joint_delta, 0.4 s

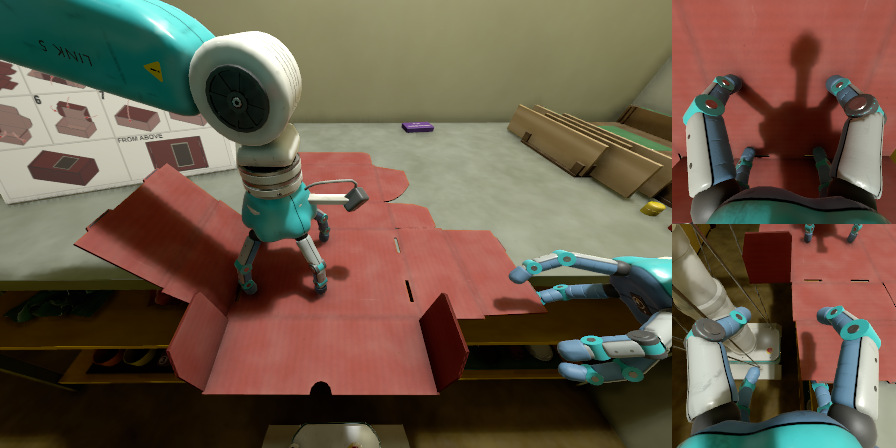R joints 7 72 -45 117 -63 40 -131, 265 -231 24, 0 82 -57, 71 -40 -58, 92, tips 0 -53 123, 53 0 123, 0 52 124, -53 0 123. L joints 74 29 -91 103 -108 72 -43, 360 65 14, 0 0 -100, -71 -71 0, 112, tips 0 63 123, 64 0 123, 0 -63 123, -63 0 123. Torso joints 471. Base. Head 0 43. Camera 158 0 270, 73 0 -68, 0 -100 0

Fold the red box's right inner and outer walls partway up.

R551553545611527487620501t500500500i500500500m500500499r500500500 L493499495494494493497499t500500500i496500501m500500499r506500501 B500500500
